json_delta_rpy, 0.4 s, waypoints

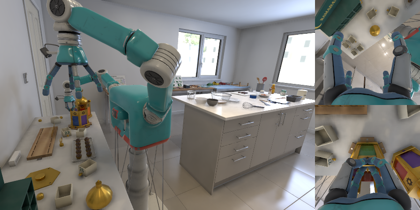R 329 -618 151, -2 0 -100, -78 -62 2, 5, tips 0 -9 122, 8 0 124, 0 10 123, -10 0 123. L 378 317 483, 0 0 -100, 0 -100 0, 126, tips 0 73 123, 73 0 123, 0 -73 123, -73 0 123. Base. Camera 433 845 577, -54 -80 -27, -83 55 4

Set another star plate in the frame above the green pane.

{"right": {"position": {"x": 0.3, "y": 1.5, "z": 25.1}, "grip": 0.30, "thumb": {"thumb_x": 0.0, "thumb_y": -17.4, "thumb_z": -0.2}, "index": {"index_x": 19.8, "index_y": 0.0, "index_z": -1.2}, "middle": {"middle_x": 0.0, "middle_y": 16.0, "middle_z": 0.0}, "ring": {"ring_x": -16.0, "ring_y": 0.0, "ring_z": 0.0}}, "left": {"position": {"x": -0.1, "y": 0.0, "z": 0.0}}}
